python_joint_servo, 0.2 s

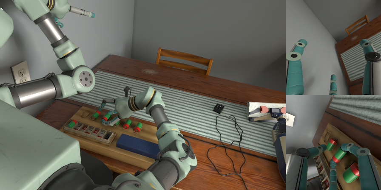R joints 61 7 -60 66 -106 79 -81, 536 147 77, -15 80 -58, 11 -57 -81, 46, tips 0 -29 146, 27 15 147, -28 16 147. L joints 77 -11 25 120 35 -149 111, 586 334 473, 93 20 -31, 18 -98 -10, 142, tips 0 82 147, 71 -41 147, -71 -41 147. Torso joints 294. Camera -62 -308 675, 76 36 -55, 48 -87 9
right.servo_j([1.059, 0.116, -1.045, 1.156, -1.841, 1.374, -1.415])
right.gripper.move(0.046)
right.move_thumb(0.000, -0.029, 0.146)
right.move_index(0.027, 0.015, 0.147)
right.move_middle(-0.028, 0.016, 0.147)
left.servo_j([1.347, -0.201, 0.443, 2.102, 0.619, -2.594, 1.943])
left.gripper.move(0.142)
left.move_thumb(0.000, 0.082, 0.147)
left.move_index(0.071, -0.041, 0.147)
left.move_middle(-0.071, -0.041, 0.147)
torso.move(0.294)

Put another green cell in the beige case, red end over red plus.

right.gripper.move(0.002)
right.move_thumb(0.000, -0.012, 0.138)
right.move_index(0.003, 0.002, 0.135)
right.move_middle(-0.004, 0.003, 0.135)
